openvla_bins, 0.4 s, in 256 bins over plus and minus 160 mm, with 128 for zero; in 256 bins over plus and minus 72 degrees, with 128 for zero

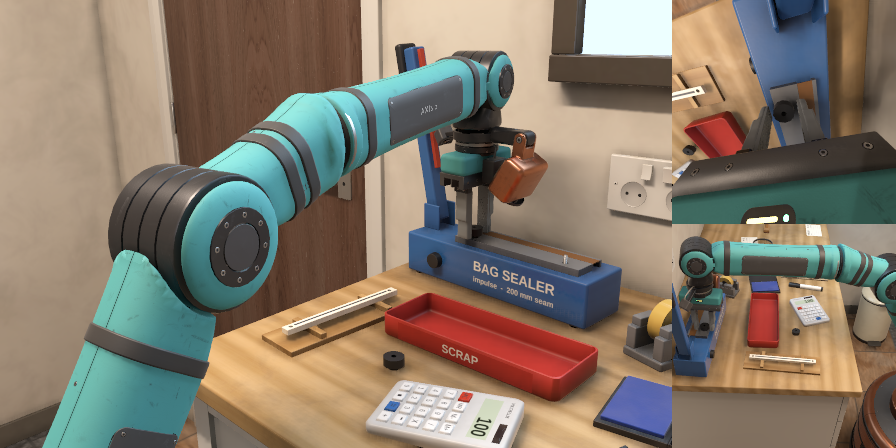R 214 5 1051, 3 95 30, 77 -21 60, 35. Base. Camera 417, -4 -96 -29

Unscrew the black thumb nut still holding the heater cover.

128 128 128 129 167 140 1 128 128 128
